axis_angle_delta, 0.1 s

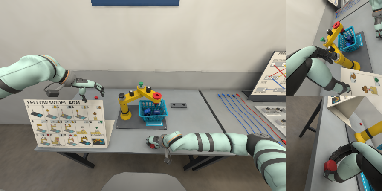R 318 -47 14, 0 0 -100, 50 87 0, 25, tips 13 21 104, 20 58 105, 5 59 105. L 431 248 307, 0 0 -100, -57 82 0, 64, tips 13 -1 104, 20 -78 106, 5 -78 106. Base. Head 2 40. Camera 114 3 632, 72 2 -70, 3 -100 0

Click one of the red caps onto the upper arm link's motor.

right position: 0.0 0.0 0.1; gripper: 0.7; thumb: 0.3 3.0 -1.3; index: -0.2 -1.5 -0.5; middle: 0.0 -1.5 -0.6
left gripper: 6.5; thumb: 0.0 0.0 0.0; index: 0.0 0.0 0.0; middle: 0.0 -0.1 0.0
base: 0.0 0.0 0.0
